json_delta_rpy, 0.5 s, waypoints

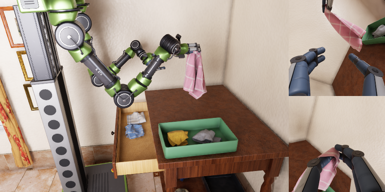R 715 -83 1237, 95 29 -14, 31 -76 57, 0, tips 0 -4 145, 12 3 147, -12 3 147. L 578 127 1118, 82 -56 -9, -34 -37 -86, 59, tips 0 39 146, 12 -38 147, -12 -38 147. Base. Camera 249 -1213 1542, 12 89 -43, 99 -16 -5

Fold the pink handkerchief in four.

{"right": {"position": {"x": 0.1, "y": 1.2, "z": 0.2}, "rotation": {"roll": 0.0, "pitch": 0.1, "yaw": 1.8}, "thumb": {"thumb_x": 0.0, "thumb_y": 31.3, "thumb_z": -21.6}, "index": {"index_x": 0.0, "index_y": -27.3, "index_z": -16.9}, "middle": {"middle_x": 0.0, "middle_y": -25.9, "middle_z": -15.9}}, "left": {"position": {"x": 1.1, "y": -7.3, "z": -5.9}, "rotation": {"roll": -3.3, "pitch": 2.1, "yaw": -0.8}, "grip": 0.39, "thumb": {"thumb_x": 0.0, "thumb_y": -5.0, "thumb_z": 0.0}, "index": {"index_x": 0.0, "index_y": 6.2, "index_z": 0.0}, "middle": {"middle_x": 0.0, "middle_y": 5.0, "middle_z": 0.0}}, "base": {"forward": 0.2, "left": 0.1, "turn_left": 0.0}}
